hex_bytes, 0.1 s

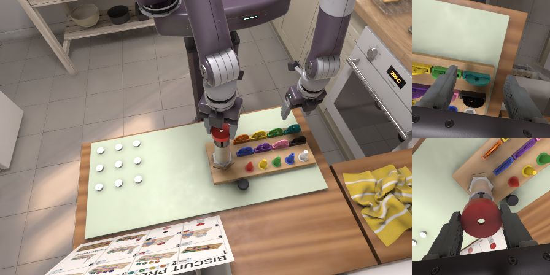R 7 564 371, 1 100 -1, 95 -1 -32, 55. L 251 659 494, -2 99 12, 98 0 18, 69. Base. Camera 776, -5 85 53, 100 6 0

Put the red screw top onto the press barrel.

7FC7FA81480080080078C7FC7FF80180080080043B800800800
